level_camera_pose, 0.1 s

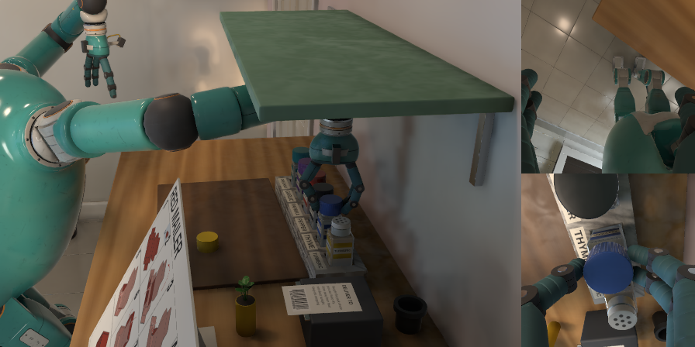R 135 494 1002, -1 100 1, 100 1 -3, 38, tips 0 -29 146, 12 26 147, -12 27 147. L -445 422 1592, 0 100 1, 61 1 -80, 126, tips 0 75 145, 12 -74 147, -12 -74 147. Base. Camera 617, 0 40 92, 100 0 0
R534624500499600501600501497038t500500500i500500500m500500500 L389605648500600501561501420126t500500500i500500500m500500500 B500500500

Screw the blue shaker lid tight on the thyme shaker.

R534624500499600501593502463020t500527490i500482493m500479493
